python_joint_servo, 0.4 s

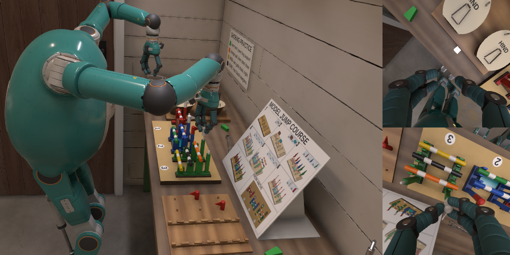R joints 84 61 -60 98 92 -98 -61, 478 -212 154, -1 0 -100, -43 90 0, 3, tips 0 -11 145, 12 10 146, -12 8 147. L joints 88 103 -68 131 -72 86 4, 316 332 189, 1 0 -100, 70 -72 1, 28, tips 0 23 145, 12 -22 146, -12 -22 147. Torso joints 480. Base. Camera 203 -1318 685, 18 89 -42, 98 -16 9
right.servo_j([1.463, 1.058, -1.044, 1.703, 1.611, -1.707, -1.057])
right.gripper.move(0.003)
right.move_thumb(0.000, -0.011, 0.145)
right.move_index(0.012, 0.010, 0.146)
right.move_middle(-0.012, 0.008, 0.147)
left.servo_j([1.533, 1.793, -1.193, 2.293, -1.265, 1.495, 0.064])
left.gripper.move(0.028)
left.move_thumb(0.000, 0.023, 0.145)
left.move_index(0.012, -0.022, 0.146)
left.move_middle(-0.012, -0.022, 0.147)
torso.move(0.480)
base.move(0.000, 0.000, 0.000)

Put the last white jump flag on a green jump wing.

right.servo_j([1.452, 1.064, -1.033, 1.696, 1.623, -1.693, -1.075])
right.gripper.move(0.000)
right.move_thumb(0.000, -0.006, 0.144)
right.move_index(0.012, 0.006, 0.144)
right.move_middle(-0.012, 0.005, 0.145)
left.move_thumb(0.000, 0.024, 0.145)
